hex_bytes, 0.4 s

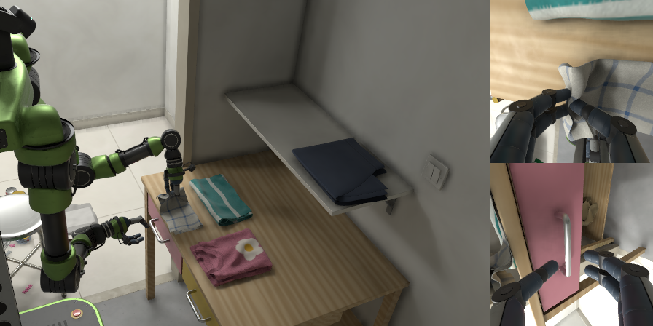R -250 1414 1481, 67 56 49, -45 83 -32, 34, tips 0 -26 146, 12 25 147, -12 25 147. L -153 1299 1592, -10 98 18, 45 21 -87, 0, tips 0 6 141, 12 -9 144, -12 -7 144. Base. Camera 2104, 6 58 81, 99 -10 0

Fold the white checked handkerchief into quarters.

800800800800800800BAE8008008008008008008008008008038C57269B18067FDFFF800800800800800800800800800800800800
